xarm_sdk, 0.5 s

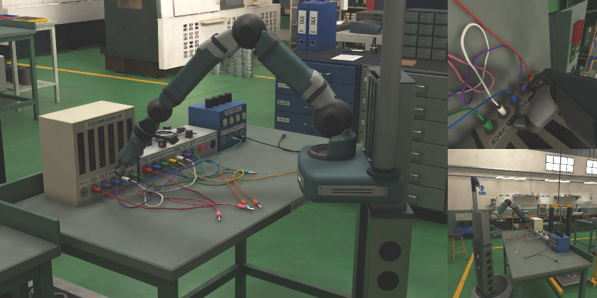R 678 -124 91, 29 -64 -71, 59 70 -39, 13, tips 17 27 106, 17 67 108, 6 43 74. Base. Camera 295 1942 767, 4 -96 -28, -100 -4 0
arm.set_servo_cartesian([677.7, -124.3, 90.6, -151.1, 35.6, 157.5])
arm.set_gripper_position(116)
arm.move_thumb(17.5, 27.0, 106.2)
arm.move_index(17.2, 66.9, 107.7)
arm.move_middle(6.2, 43.4, 73.8)
base.move(0.0, 0.0, 0.0)

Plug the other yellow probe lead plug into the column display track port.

arm.set_servo_cartesian([606.8, -228.6, 88.2, -153.9, 37.8, 142.7])
arm.set_gripper_position(117)
arm.move_thumb(17.4, 26.8, 106.2)
arm.move_index(17.1, 66.6, 107.7)
arm.move_middle(6.2, 43.8, 73.2)
